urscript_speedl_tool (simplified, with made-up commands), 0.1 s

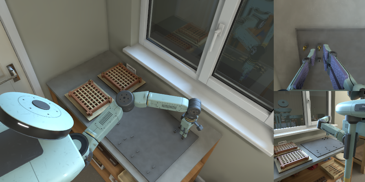R 332 1162 716, 0 100 0, -72 0 -69, 20. Base. Camera 1250, 3 75 66, 100 -4 0

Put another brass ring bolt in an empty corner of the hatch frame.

speedl(in_tool([0.001, 0.002, 0.082, 0.00, 0.00, 0.00]), a=5)
rq_move(213)
set_base([0.000, 0.000, 0.00])
